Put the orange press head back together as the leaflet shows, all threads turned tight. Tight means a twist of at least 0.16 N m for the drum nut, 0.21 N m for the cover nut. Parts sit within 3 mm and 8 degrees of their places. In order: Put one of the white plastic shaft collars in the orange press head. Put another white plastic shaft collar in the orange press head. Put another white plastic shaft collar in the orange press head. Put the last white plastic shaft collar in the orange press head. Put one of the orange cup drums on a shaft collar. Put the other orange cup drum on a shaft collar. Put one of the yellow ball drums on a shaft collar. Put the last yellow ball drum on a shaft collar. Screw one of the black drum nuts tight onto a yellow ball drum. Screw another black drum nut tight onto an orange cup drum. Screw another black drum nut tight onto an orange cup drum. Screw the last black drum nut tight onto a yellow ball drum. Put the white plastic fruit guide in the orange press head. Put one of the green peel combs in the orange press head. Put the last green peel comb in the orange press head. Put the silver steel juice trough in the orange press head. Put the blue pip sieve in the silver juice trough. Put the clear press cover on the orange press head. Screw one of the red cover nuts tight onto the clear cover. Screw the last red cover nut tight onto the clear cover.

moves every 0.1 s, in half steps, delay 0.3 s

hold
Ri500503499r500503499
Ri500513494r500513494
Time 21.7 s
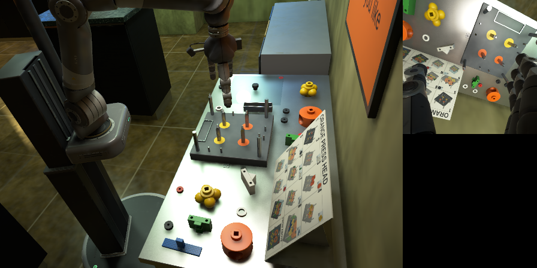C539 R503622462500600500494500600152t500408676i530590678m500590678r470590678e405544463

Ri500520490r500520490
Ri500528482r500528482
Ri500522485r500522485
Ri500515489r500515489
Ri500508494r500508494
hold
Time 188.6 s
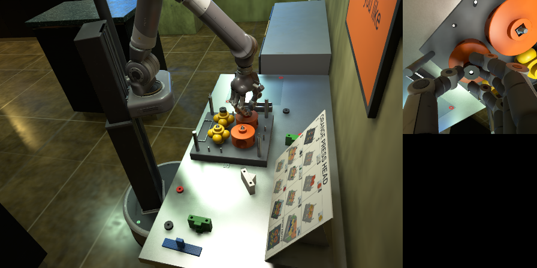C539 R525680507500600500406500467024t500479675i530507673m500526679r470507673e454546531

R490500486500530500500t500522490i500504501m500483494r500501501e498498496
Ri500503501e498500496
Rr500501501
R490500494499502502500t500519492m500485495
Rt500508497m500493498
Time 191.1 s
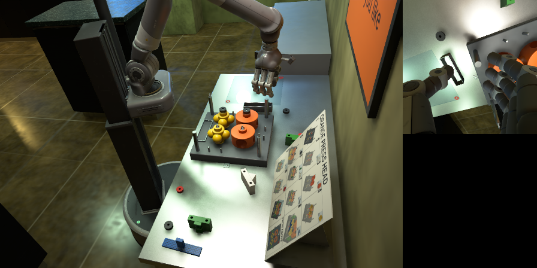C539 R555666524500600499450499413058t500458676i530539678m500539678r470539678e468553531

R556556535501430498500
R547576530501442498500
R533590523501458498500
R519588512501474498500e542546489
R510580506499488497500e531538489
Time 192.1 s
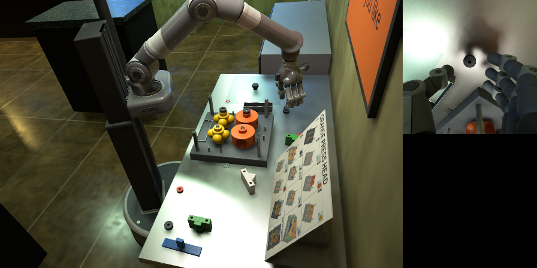C539 R575697537500600500535500406058t500458676i530539678m500539678r470539678e493576527

hold
R500512500500494500500t500503500i500497500m500498500r500497500
R500524500500488500500t500511500i500489500m500489500r500488500
R498530499500490500500t500512500i500488500m500488500r500487500
R498530499500494500500t500512500i500488500m500488500r500487500
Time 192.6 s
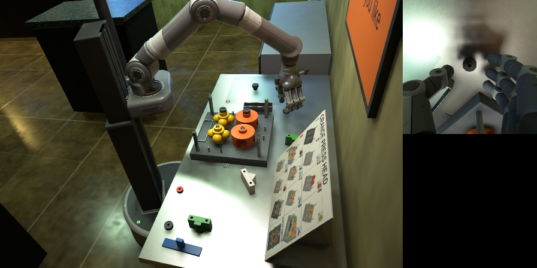C539 R575700537500600500535500406058t500458676i530539678m500539678r470539678e494577526

R500524500t500505500i500495500m500495500r500494500
R500518500t500505500i500495500m500495500r500496500
Rt500502500i500499500m500499500
Rt500505498i500497499m500498499r500497499
Rt500510497i500495498m500495498r500495498
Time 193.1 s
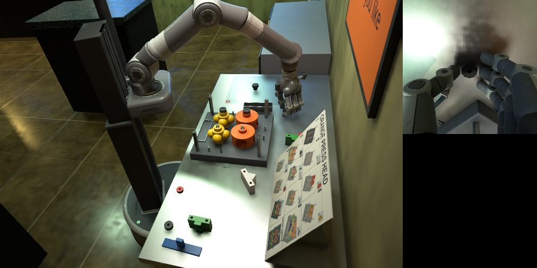C539 R575708537500600500541500409033t500470676i530526678m500527678r470524678e496580526

Rt500512496i500494498m500494498r500494498
Rm500494499r500494499
Rt500507498m500493499
R500494500
R500484500t500504499m500493498
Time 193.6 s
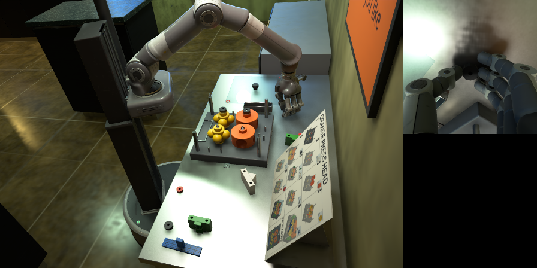C539 R575708537500600500541500409026t500476674i530520676m500526678r470519677e496580526

R500474500t500502500i500500501m500493498r500501500
R500468500t500501500i500501501
R500470500t500500501i500502501m500494499r500502501
R500476500m500495499r500502501
R500486500t500499500i500502501m500496499r500502501
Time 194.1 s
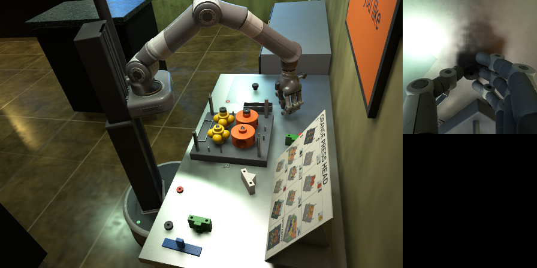C539 R575704537500600500541500409027t500477675i530519677m500526678r470516676e494578526

Rr500502501
hold
Ri500501500m500498499r500502500
R500496500i500501500m500498500
R498478499t500501500
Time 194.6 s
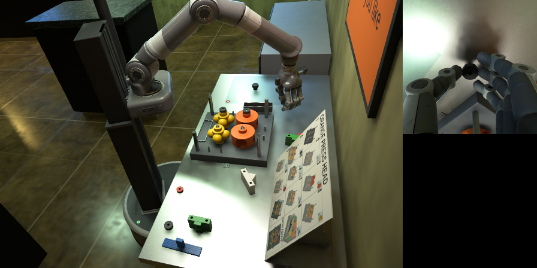C539 R575700537500600500541500409028t500474676i530521678m500525678r470519678e493576526

R499454497500498500500t500502500m500497500r500499500
R494430494500492500500t500503500i500499500m500496499
R485418486500486500500t500503499e462460488
R470414472500472500500e452454479
R457418456499456502500e442450476
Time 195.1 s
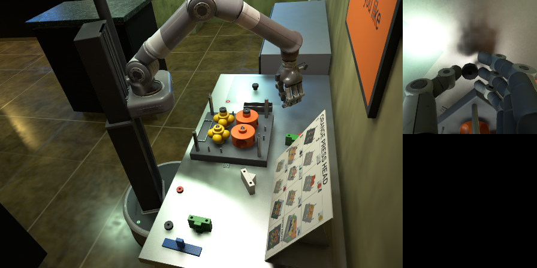C539 R574690536500600500544500410028t500474676i530522678m500525678r470519678e489571527

R442432445499444502500t500501500m500497499
R434450435500434500500i500501500
R429468429501428503500r500501500
R426480426499424502500t500501500m500498499
R425492424500424500500
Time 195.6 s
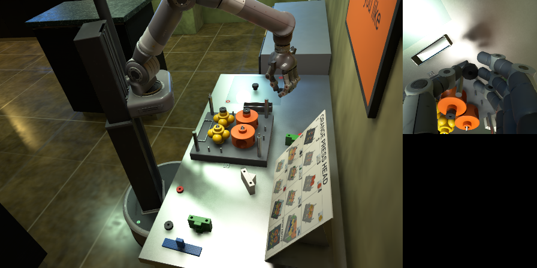C539 R561670524501600499578498438028t500474676i530521678m500525678r470519678e472557520

R422498425499424502500m500498500
R425502424499422502500
R426502426500424500500e443486474
R425504427500424500500
R427506428499426502500
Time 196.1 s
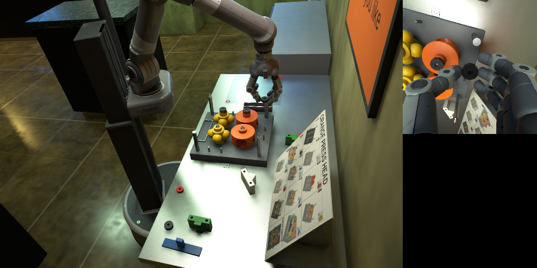C539 R540668503502600499600498507028t500473676i530522678m500525678r470520678e454549513

R435508438499434502500
R444512446502442501500
R458518457502458501500
R474522474499474502500
R489516488497486501500
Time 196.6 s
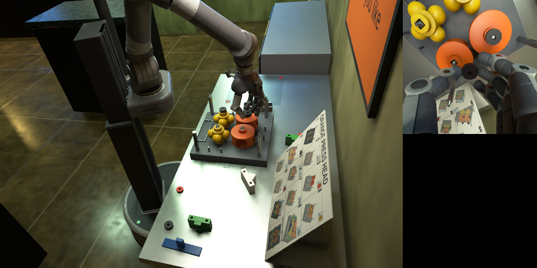C539 R521670485502600501574498567028t500473676i530522678m500525679r470520678e440547508

hold
hold
hold
R500506500
R498512499
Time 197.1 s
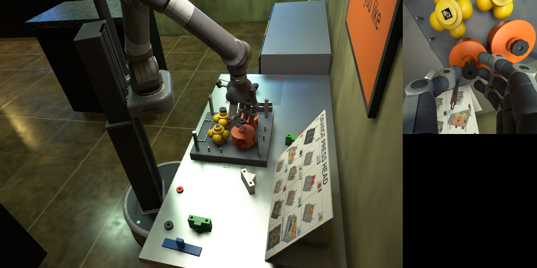C539 R517673481502600501565498576028t500473676i530522678m500525679r470520678e439547506

R499516497
R501514498
R500512500
R499510502
R500506500
R500504500500508500500
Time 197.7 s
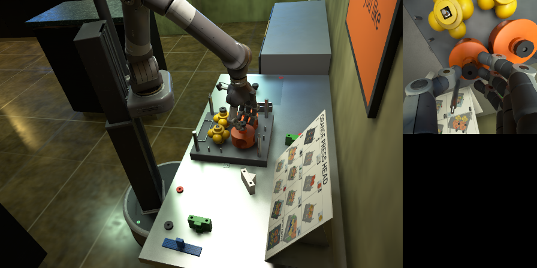C539 R517677481502600501565498576028t500473676i530522678m500525679r470520678e441548504

R500502500500544500500
R500500500500582500500
R499500502500598500500e508496517
R499500502500600500500
R500500500500568500500
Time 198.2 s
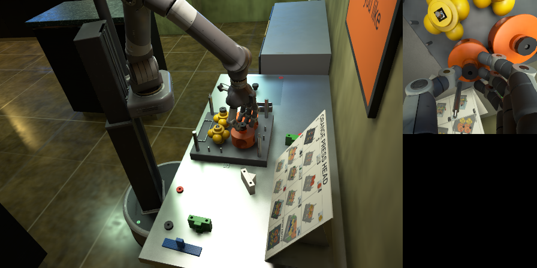C539 R517678481502600500581498558028t500474676i530522678m500525679r470520678e442548506

Rm500498499
hold
hold
R510500506500500500500t500501500m500499500
R519502512502502501500t500501500
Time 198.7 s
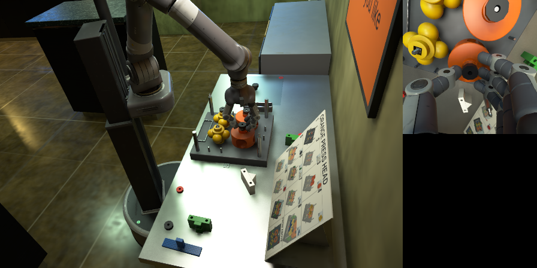C539 R517678481502600499600498503028t500474676i530522678m500525679r470520678e444548509

R522502518t500500499i500501500m500502500r500501500
R523502524499500502500t500500499i500503500m500504500r500503500
R529502525t500500499i500505500m500505500r500505500
R538502522500498500500t500500499i500506500m500505500r500508500
R543500506i500505500m500503500r500507500
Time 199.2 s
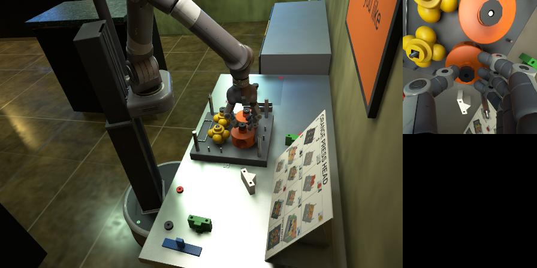C539 R520678483501600500600499502034t500468677i530522678m500525678r470520678e446548509

R545500488t500503498
R532500471
R516500456t500503499
R499500452
R484502457t500497501
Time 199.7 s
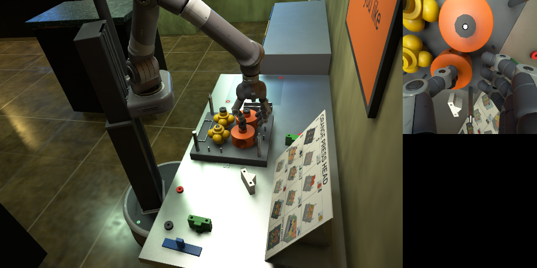C539 R530678486500600500600500502040t500467676i530529678m500530678r470529678e453552506

R472502466t500495501
R462502478t500493502
R457502497t500491502
R459502517t500490503
R469502530t500491502
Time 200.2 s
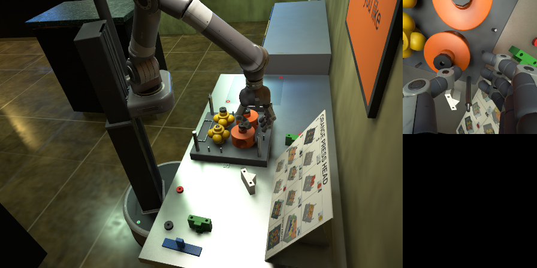C539 R528678475500600500600500503033t500474674i530529678m500530678r470529678e451552503

R481502542t500493502
R497500543
R509500539t500500501e501498506
R523500531t500502500
R531500522t500504499
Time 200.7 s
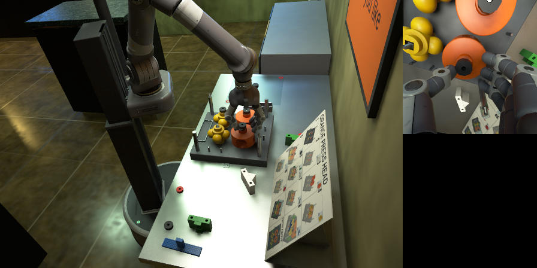C539 R520679481500600500600500503045t500462677i530529678m500530678r470529678e447549508

R540500508t500506499
R541500490t500506498
R532500471t500507498
R519500455t500507498
R497502451t500503500
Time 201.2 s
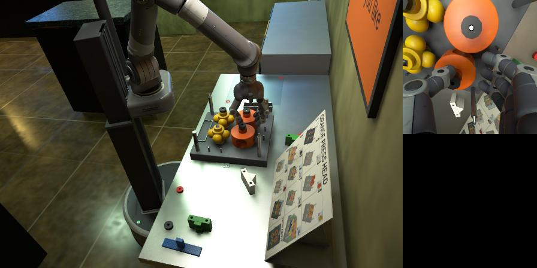C539 R528679487500600500600500503044t500463677i530529678m500530678r470529678e452551506

R483502456
R472502466t500496501
R463502477t500494502
R457502494t500491502
R457502516t500490503
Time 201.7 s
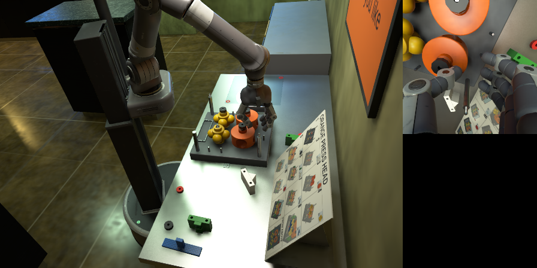C539 R530678477500600500600500503032t500475674i530529678m500530678r470529678e452553502

R466502531t500490502
R480502544t500491502
R496500545
R509500539t500499500
R522500533t500502499
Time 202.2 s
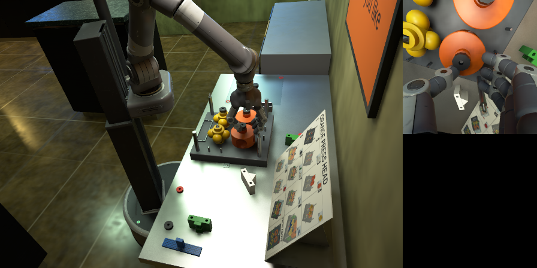C539 R520679478500600500600500503042t500465677i530529678m500530678r470529678e447549506

R533500523t500503499
R541500507t500505499
R540502489t500506499
R530500471
R516500456t500506499e506516471
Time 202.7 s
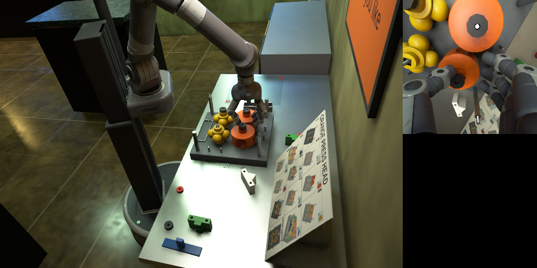C539 R526679487500600500600500503045t500462677i530529678m500530678r470529678e451550508

R497502451t500503500e496512472
R484502454t500499501e492504483
R471502468t500496501
R462502478t500494502
R455502496t500492502
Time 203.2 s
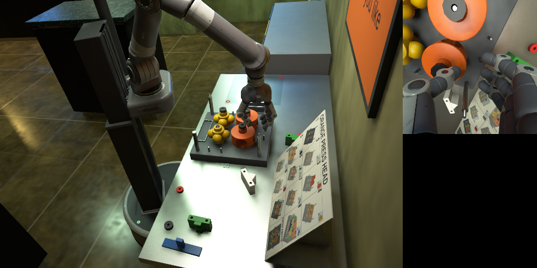C539 R531679479500600500600500503033t500474674i530529678m500530678r470529678e453554502

R458502511t500490502
R473502516t500489502
Rt500490502
hold
hold
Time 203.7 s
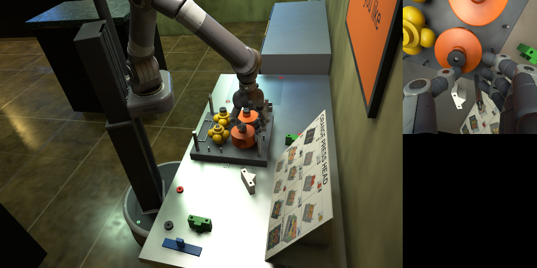C539 R522679475500600499600500503037t500470676i530529678m500530678r470529678e447551504

R492500516502502501500t500501500
R487500532
R496500540500500500500t500503499
R507500538500498500500t500504499
R521500530500496500500t500505499
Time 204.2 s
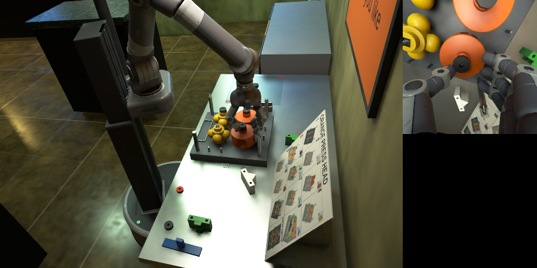C539 R521679479500600500600500503045t500462677i530529678m500530678r470529678e447549506

R533500523t500506499
R540500508500498500500t500506499
R543500492500496500500t500506498
R533500474t500506498
R517500458501496498500t500505499
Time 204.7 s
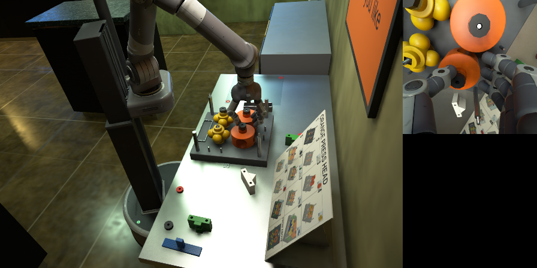C539 R525679488500600500600500504043t500464677i530529678m500530678r470529678e450550507

R498500454
R487500457498498499500t500499501
R475502465498496499500t500496501
R465502476500496500500t500493502
R458502492t500491502
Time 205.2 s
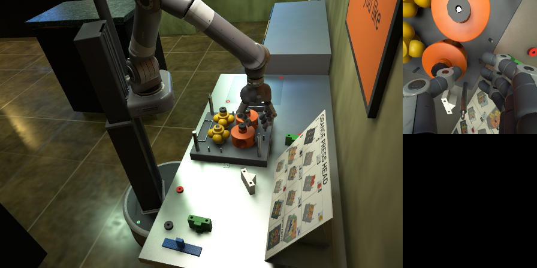C539 R531679480500600500600500507032t500474674i530529678m500530678r470529678e453553503

R457504513500498500500t500490503
R465502530500496500500t500489503
R475502543t500490502e484490514
R494502543
R506500539502498501500t500499500
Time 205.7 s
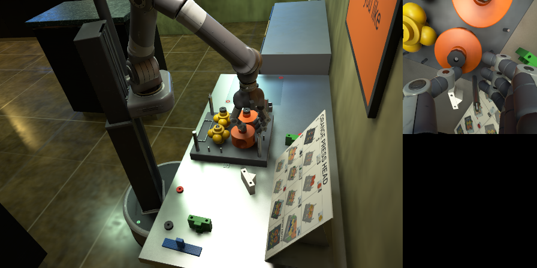C539 R522679476501600500599500511038t500469676i530529678m500530678r470529678e447550505

R518500535t500502500
R528500527500498500500t500503499
R539500510500496500500t500505499
R539500498t500505499
R520500506t500506499
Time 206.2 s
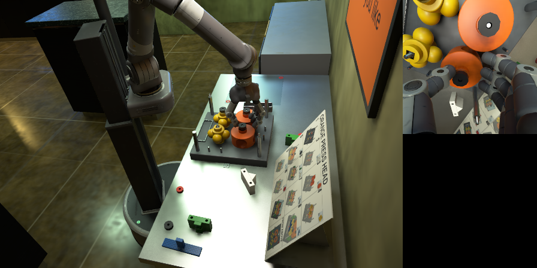C539 R523679487500600500599500513045t500462677i530529678m500530678r470529678e448550507

R493500515t500506499
R461500509
R441498489t500502500
R450498459
R472500443500494500500t500499500
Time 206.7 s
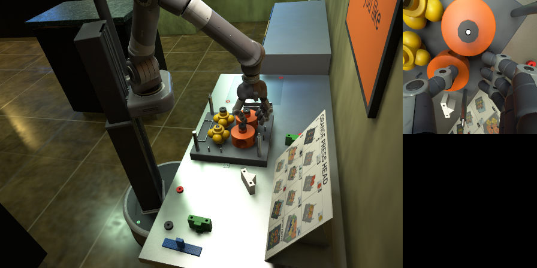C539 R527679490500600500599500514039t500468676i530529678m500530678r470529678e449550508

R488502459500462500500t500499500
R497500486500430500500
R500498500499416502500e489506476
R499500502499414502500
R500500500500414500500
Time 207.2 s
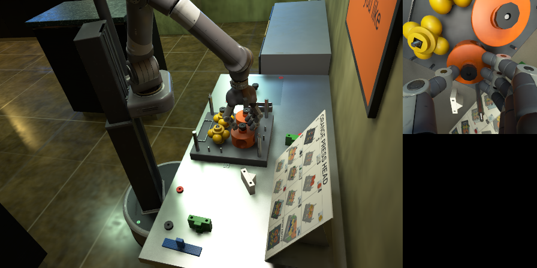C539 R517679481500600500594499534039t500468676i530529678m500530678r470529678e444549505

R500500500500414500500
R500500500500414500500
R500500500500412500500
R498500499500414500500
R499500502500420500500e485510474
